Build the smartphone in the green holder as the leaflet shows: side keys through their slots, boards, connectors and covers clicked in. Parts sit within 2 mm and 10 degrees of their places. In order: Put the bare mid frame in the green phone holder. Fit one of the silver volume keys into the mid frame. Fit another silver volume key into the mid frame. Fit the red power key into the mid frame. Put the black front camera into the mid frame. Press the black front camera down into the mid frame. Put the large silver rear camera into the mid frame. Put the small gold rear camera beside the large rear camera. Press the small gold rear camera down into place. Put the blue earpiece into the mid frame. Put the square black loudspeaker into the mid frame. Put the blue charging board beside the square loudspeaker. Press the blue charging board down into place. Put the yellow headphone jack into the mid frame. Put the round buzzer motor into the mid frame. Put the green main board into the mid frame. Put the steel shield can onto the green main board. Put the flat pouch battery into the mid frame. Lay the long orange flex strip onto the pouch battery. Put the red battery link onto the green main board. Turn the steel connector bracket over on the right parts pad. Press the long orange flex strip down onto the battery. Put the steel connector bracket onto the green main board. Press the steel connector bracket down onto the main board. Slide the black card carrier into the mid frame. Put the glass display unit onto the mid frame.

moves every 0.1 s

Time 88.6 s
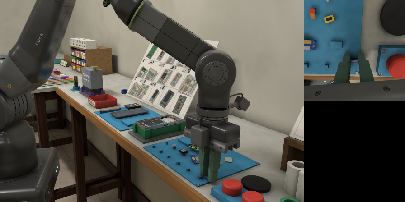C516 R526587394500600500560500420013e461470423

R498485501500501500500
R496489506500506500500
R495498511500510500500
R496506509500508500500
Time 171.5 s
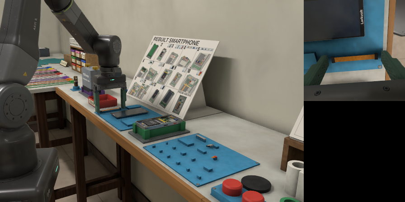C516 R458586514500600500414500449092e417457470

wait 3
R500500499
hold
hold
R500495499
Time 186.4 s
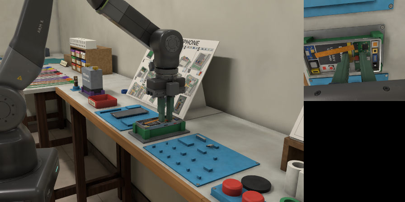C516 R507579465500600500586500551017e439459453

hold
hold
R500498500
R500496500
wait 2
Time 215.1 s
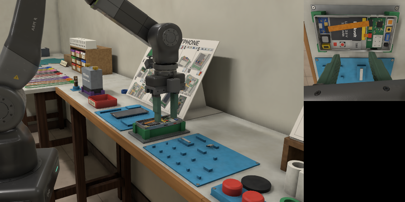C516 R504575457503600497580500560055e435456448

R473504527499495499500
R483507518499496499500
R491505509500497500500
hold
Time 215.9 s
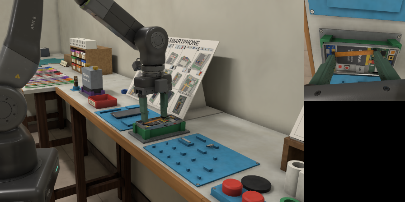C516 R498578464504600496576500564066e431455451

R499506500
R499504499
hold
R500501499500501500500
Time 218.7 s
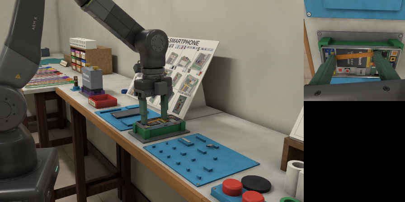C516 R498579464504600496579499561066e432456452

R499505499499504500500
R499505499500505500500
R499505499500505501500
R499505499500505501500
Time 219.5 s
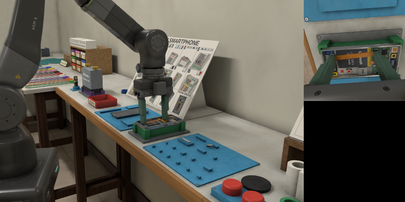C516 R498579464503600496585499553066e432456452

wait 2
R499503499
R499501499
R499500499
hold
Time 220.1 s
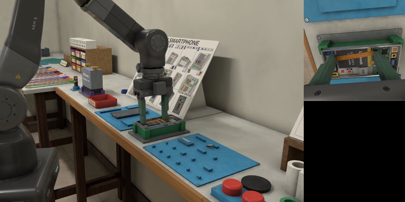C516 R498579464503600496585499552066e432456451

hold
R500499499
R500498499
R500498500499497500500
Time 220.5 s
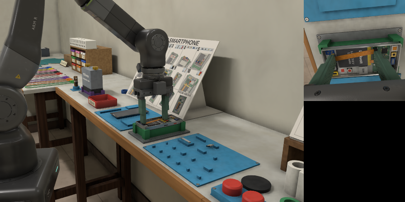C516 R498579463503600496585500552066e432456451

R500499500500494500500
R500500500500493500500
R499500500500493500500
R499499500
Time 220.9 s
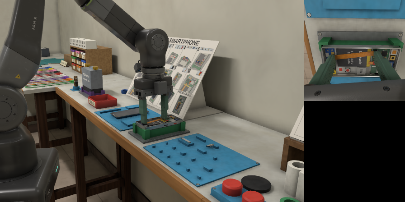C516 R498579464503600496580500560066e432456451

hold
R500500499500500500500
hold
R499499500
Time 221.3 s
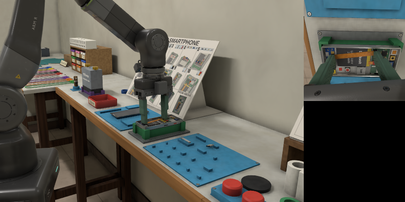C516 R498579463503600496580500561066e432456451

R499496500
R499493499500501500460
R498493499501508501460
R497494499503518502460
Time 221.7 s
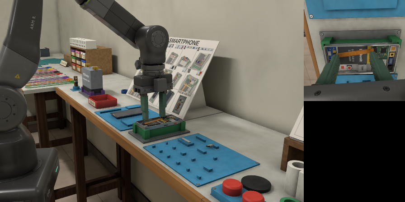C516 R498576463502600497585500553041e430455451

R497496498504527502461
R496498497505534502500
R495499497507539501500
R495500497508543500500
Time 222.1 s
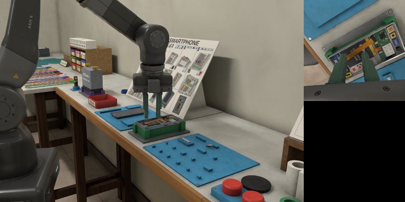C516 R496576462500600506600499503014e429455448

R495500497508544499500
R494501497507543499500
R495501497506541498500
R495503497505537497500
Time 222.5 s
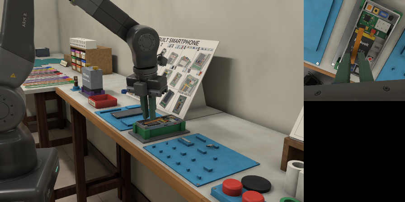C516 R494576461509599513582500443013e425453445

R496503498504530497500
R497503498503523497500
R498502499502513498500
hold
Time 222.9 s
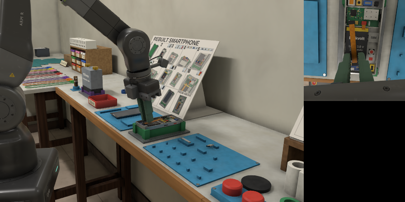C516 R493578461516598513563500423013e421452444

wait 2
R500501499
R500503499
R500504500
R500503500
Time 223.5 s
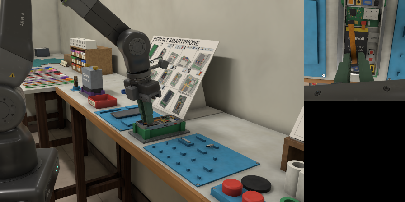C516 R493579461516598513563500423013e422452444

hold
R500501500
hold
hold
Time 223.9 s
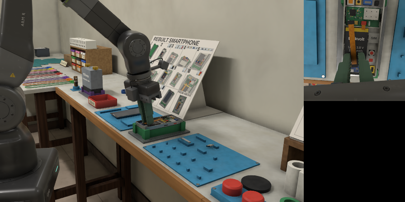C516 R493579461516598513564500423013e423452445

R500500500500500500495
hold
hold
hold
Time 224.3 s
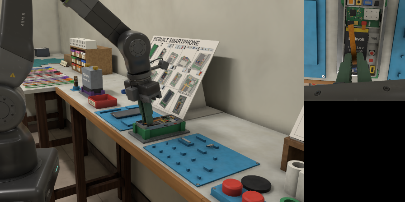C516 R493579461516598513564500423008e423452445

hold
hold
R499500499500500500497
R499500499500500500505
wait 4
R500500500
hold
hold
R500502500
R500503500
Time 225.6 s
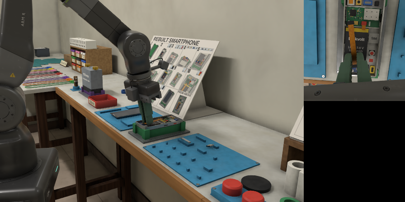C516 R493579461516598513564500423008e423452445

R500505499501500501500
R500506499502500502500
R500506500503500502500
R500506500503500503500
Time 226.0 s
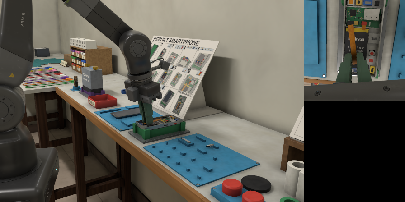C516 R493579461515598516564503423008e424453444

R500506500503500503500
R500506500504500503500
R499506500
hold
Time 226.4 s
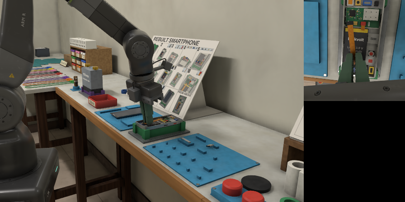C516 R494579460511597520564508423004e425453444

hold
hold
R500500500500500500500
hold
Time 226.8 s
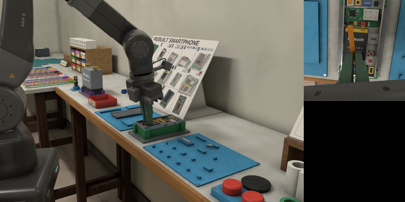C516 R494579460512597520564508423003e425453444

hold
hold
hold
R500499500
R500497500
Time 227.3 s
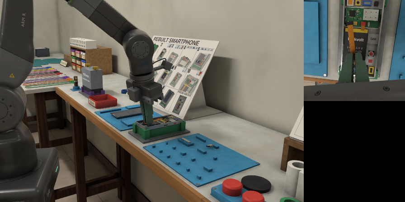C516 R494579460512597520564508423003e425453444

R500494500
R500492500500499500540
R500494500498491502540
R501496501495482503540
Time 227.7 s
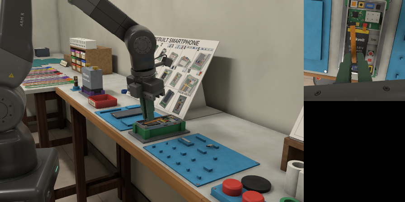C516 R494576460508598518570508429020e424453443

R503497501493472504540
R504498502490465504540
R505499502488460503540
R505499502486456502540
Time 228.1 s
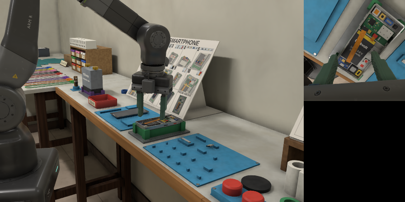C516 R496575461497600504597504475069e429454447

R505500502486454500527
R505501502486454497500
R505502501488457495500
R504503501490462494500
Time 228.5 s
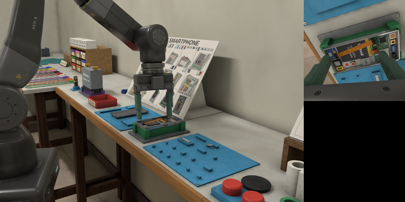C516 R498576462504599485594502533085e431456453

R503503501493469494500
R502504501495477495500
R501503500497487497500
hold
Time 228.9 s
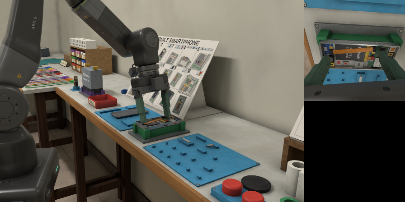C516 R499578463517597480576500564085e429455454

hold
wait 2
R499500500
R499502499
R499503499
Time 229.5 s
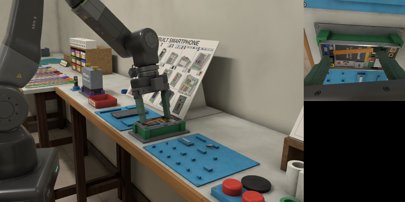C516 R499578462517597480577500564085e429455454

R499503499
R499502500
R499502500
hold
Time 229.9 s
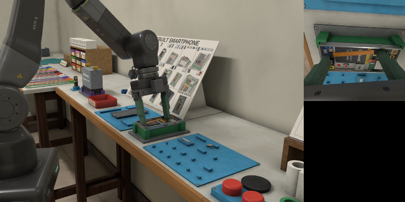C516 R499579463517597480577500564085e430456454

hold
hold
R500500499500500500491
hold
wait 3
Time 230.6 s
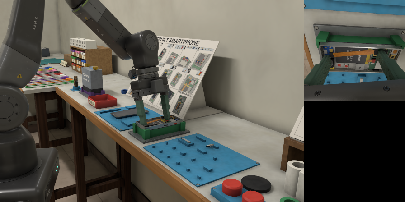C516 R499579462517597480577500564081e430456454

hold
hold
R500500500500500500494
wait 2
R500500500500500500492
hold
R500501500
R500504500501500501500
R500505500503500503500
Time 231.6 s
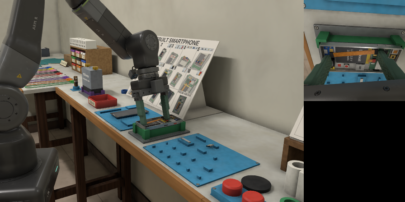C516 R499579462516597481577500564081e430456454

R500505500505500505500
R500505500507500506500
R500505500508500507500
R500505499507500507500
